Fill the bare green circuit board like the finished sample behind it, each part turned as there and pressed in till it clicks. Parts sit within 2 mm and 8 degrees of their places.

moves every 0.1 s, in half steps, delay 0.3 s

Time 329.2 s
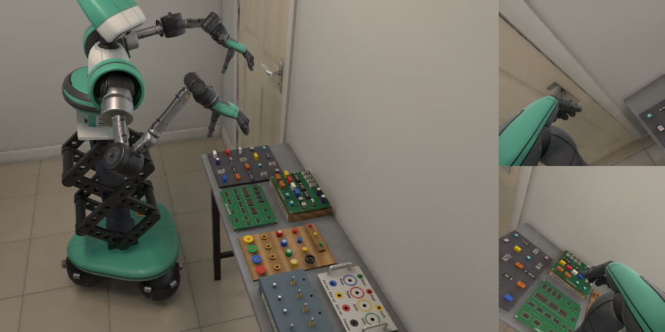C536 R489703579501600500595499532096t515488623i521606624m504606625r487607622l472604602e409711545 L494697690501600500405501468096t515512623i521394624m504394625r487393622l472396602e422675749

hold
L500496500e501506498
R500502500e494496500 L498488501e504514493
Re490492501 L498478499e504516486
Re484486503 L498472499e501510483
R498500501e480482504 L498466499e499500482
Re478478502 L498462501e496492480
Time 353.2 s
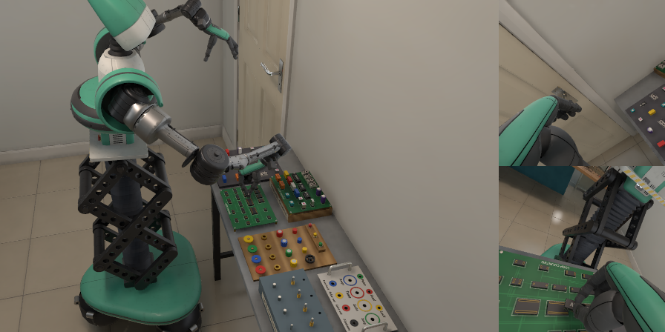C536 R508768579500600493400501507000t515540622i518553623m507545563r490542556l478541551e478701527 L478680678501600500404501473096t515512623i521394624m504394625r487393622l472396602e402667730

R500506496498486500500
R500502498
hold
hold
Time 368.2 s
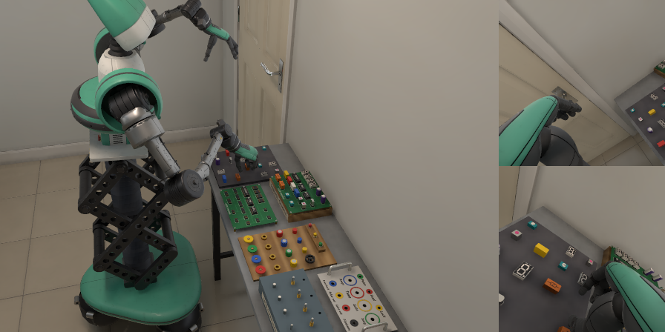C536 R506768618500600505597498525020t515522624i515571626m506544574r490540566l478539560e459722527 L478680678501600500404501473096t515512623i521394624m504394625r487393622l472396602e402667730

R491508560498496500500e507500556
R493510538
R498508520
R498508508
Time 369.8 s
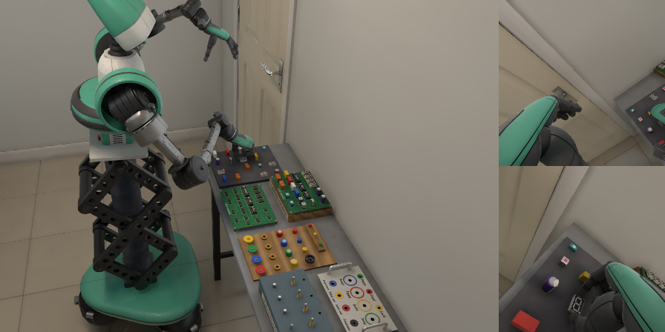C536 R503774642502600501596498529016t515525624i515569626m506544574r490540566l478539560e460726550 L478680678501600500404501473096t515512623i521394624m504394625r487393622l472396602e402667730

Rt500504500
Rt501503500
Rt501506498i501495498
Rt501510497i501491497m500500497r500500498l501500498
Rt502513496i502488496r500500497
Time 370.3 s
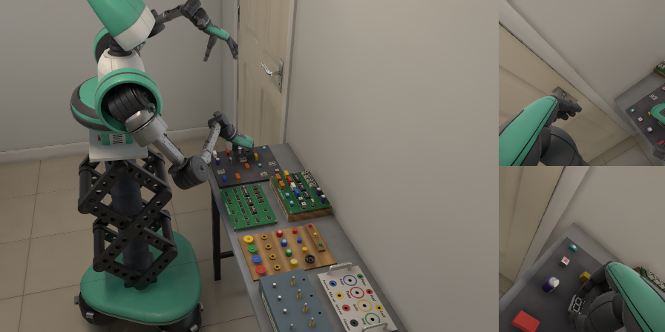C536 R503774643502600501596498529013t514526625i515566626m506544574r490540566l478539560e460726551 L478680678501600500404501473096t515512623i521394624m504394625r487393622l472396602e402667730

R500498498t501512497m500500497l501500497
R500490498m500500497r500500497
R502486500m500500497r500500497l501500498
R500488500m500500497r500500497l500500498
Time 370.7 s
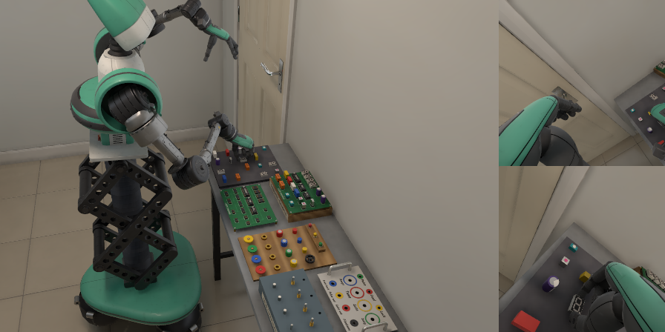C536 R503774643502600501596498529012t515527624i515564625m507544572r490540564l479539558e460726551 L478680678501600500404501473096t515512623i521394624m504394625r487393622l472396602e402667730

R494494498
R490500498m500500497r500500497l500500498
R492508498
R498514498m500500497r500501497l500501498
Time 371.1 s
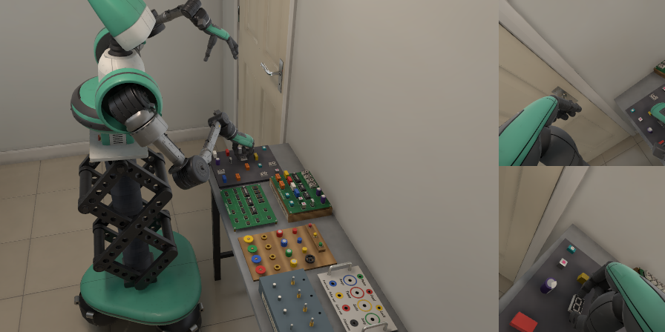C536 R503772642502600501596498529012t515527624i516564625m507544568r490540561l479540555e460726550 L478680678501600500404501473096t515512623i521394624m504394625r487393622l472396602e402667730

R500518500
R500518500t502512497m500501497l500501498
R498518498
Rr500501499l500501499
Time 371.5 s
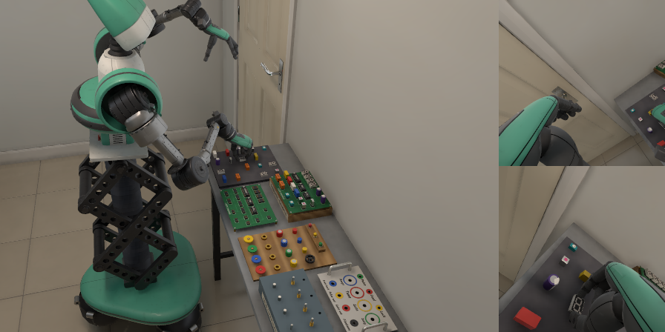C536 R502773642502600502596498529012t515527624i516564625m507544565r490540558l479540553e460726550 L478680678501600500404501473096t515512623i521394624m504394625r487393622l472396602e402667730

hold
hold
Rr499502499
R500506498
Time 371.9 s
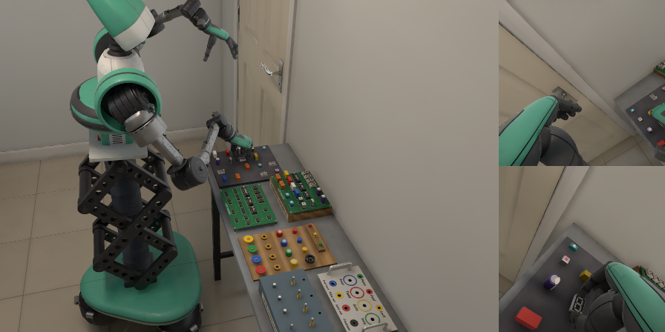C536 R502774642502600502596497529012t515527624i516564625m507545563r490541557l478541551e459727550 L478680678501600500404501473096t515512623i521394624m504394625r487393622l472396602e402667730

R500490500
R504478494
R506470484e512490484
R511472464
R515476444
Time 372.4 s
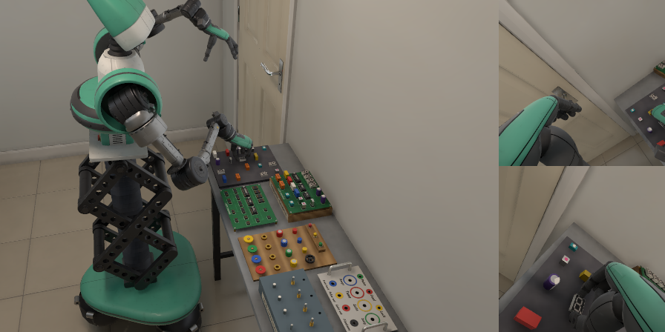C536 R501773642502600501596498529012t515527624i516564625m507545563r490543556l478542551e459727550 L478680678501600500404501473096t515512623i521394624m504394625r487393622l472396602e402667730

R521484424
R527488408
R530494400e497474408
R530498396
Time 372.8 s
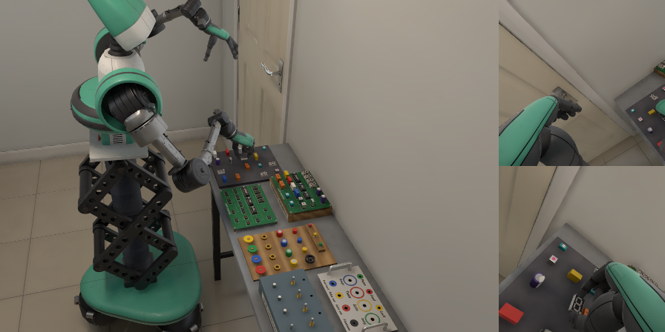C536 R503768636502600501596498529012t515527624i516564625m507545563r490543556l478542551e461725544 L478680678501600500404501473096t515512623i521394624m504394625r487393622l472396602e402667730

R530502400
R525508408500500500500
R523510422
R517514438
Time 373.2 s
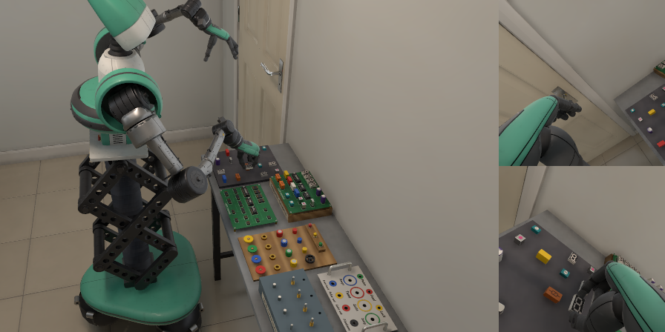C536 R509766616502600501596498529012t515527624i516564625m507545563r490543556l478542551e460720526 L478680678501600500404501473096t515512623i521394624m504394625r487393622l472396602e402667730

R513516456
R508516474
R504510488
hold
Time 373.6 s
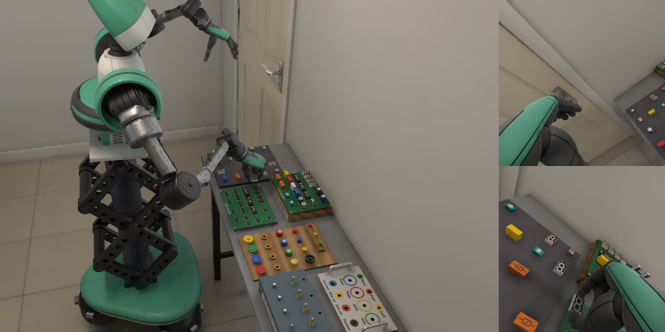C536 R514768600502600501596497529012t515527624i516564625m507545563r490543556l478542551e457715513 L478680678501600500404501473096t515512623i521394624m504394625r487393622l472396602e402667730

hold
R500500500
hold
hold
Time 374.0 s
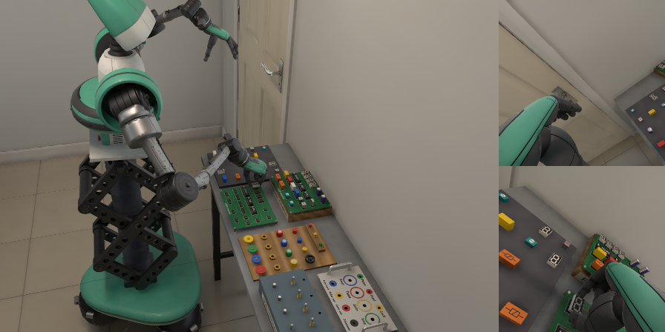C536 R515771596502600501596498529012t515527624i516564625m507545563r490543556l478542551e456713510 L478680678501600500404501473096t515512623i521394624m504394625r487393622l472396602e402667730

R500502500502502500500
R500506498
R500508498
R500508500
R500506500
R500506500
hold
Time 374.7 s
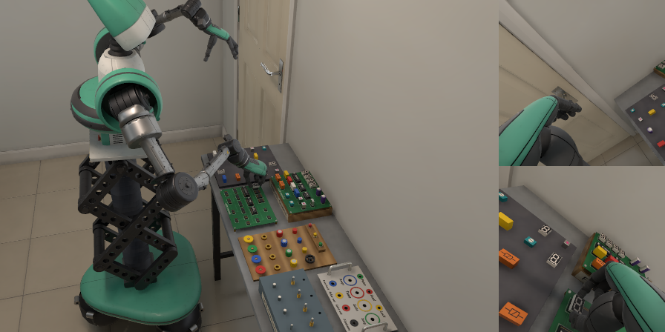C536 R515772596502600502596497528012t515527624i516564625m507545563r490543556l478542551e455714510 L478680678501600500404501473096t515512623i521394624m504394625r487393622l472396602e402667730

hold
R500500500
R500498500t501509498i501492498
Rt500503500i500497500
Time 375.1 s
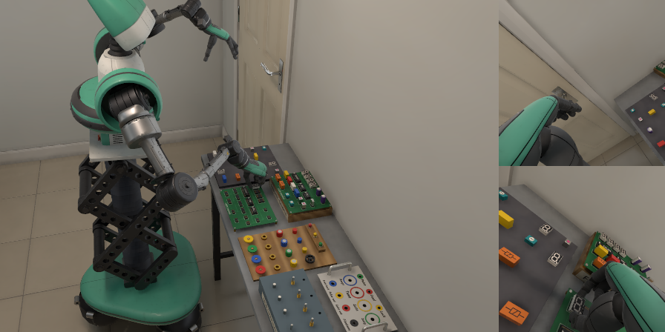C536 R515773596502600502596497528012t515527624i516564625m507545563r490543556l478542551e455714511 L478680678501600500404501473096t515512623i521394624m504394625r487393622l472396602e402667730

Rt500499500i500501500
Rt500499500i500501500
Rt500498500i500502500
Rt500498500i500502500
Rt500498500i500502500
Ri500502500m500500502r500499501l500499501
Ri500503500m500499506r500499502l500499504
Rm500498507r500498506l500499503
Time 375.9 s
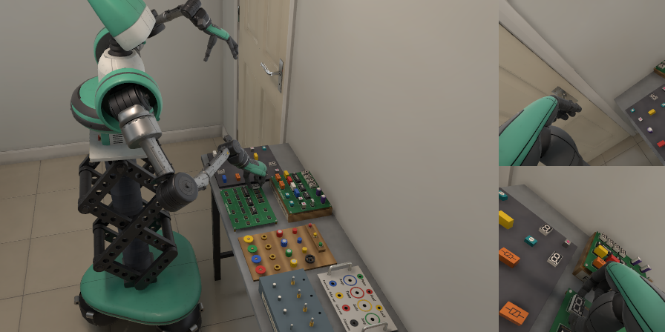C536 R515772596502600502596497528017t515524624i515567625m507545563r490543556l478542551e455714511 L478680678501600500404501473096t515512623i521394624m504394625r487393622l472396602e402667730

R500498500m500499507r500499504l501499505
R500488500502500500500m500500506r500497504l501499504e506490492
R500476498504500500500r500498503l500500503
R504476498506498498500r500499503l500500502
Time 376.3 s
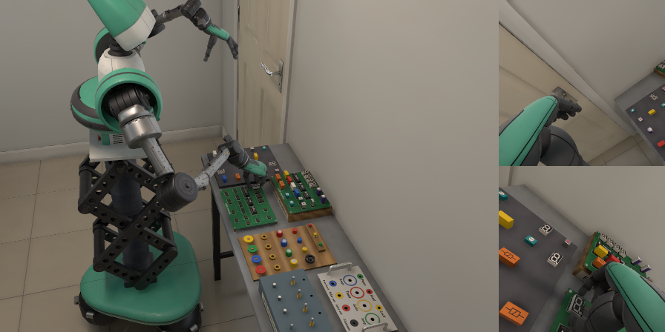C536 R515772596502600502596497528018t515523624i515570625m507543569r490541560l478540554e455714511 L478680678501600500404501473096t515512623i521394624m504394625r487393622l472396602e402667730

R508482502508498498500
R518490504
R528496508504500500500r500501501l501500501
R528500508r500501501
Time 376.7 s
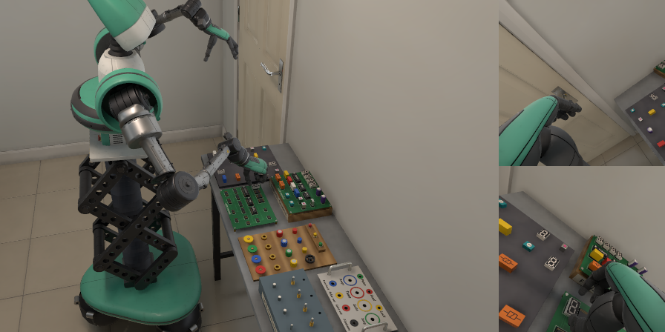C536 R516769596503600505596496529019t515523624i515570625m507543573r490539564l478540558e456712509 L478680678501600500404501473096t515512623i521394624m504394625r487393622l472396602e402667730

R520502506r500501501
Rr500500501l500499500
R502500502r500500501l500499500
R500500500
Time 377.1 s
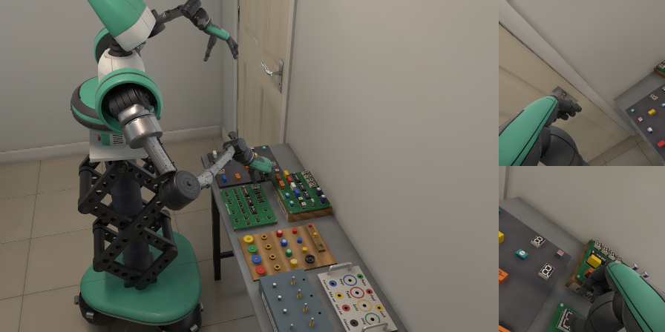C536 R520768598503600508596495529019t515523624i515570625m507544574r490540565l479540559e457712510 L478680678501600500404501473096t515512623i521394624m504394625r487393622l472396602e402667730

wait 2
R500504498
R500508498
R498514498
R498520498
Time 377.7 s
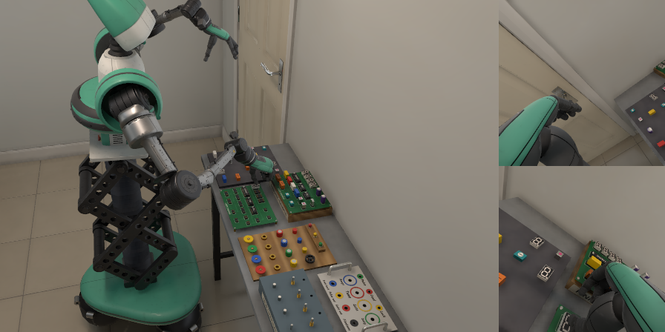C536 R521768598503600508596495529019t515523624i515570625m507544574r490540566l478539559e458712511 L478680678501600500404501473096t515512623i521394624m504394625r487393622l472396602e402667730

R496522498
R496528496
R498532496
R498534496
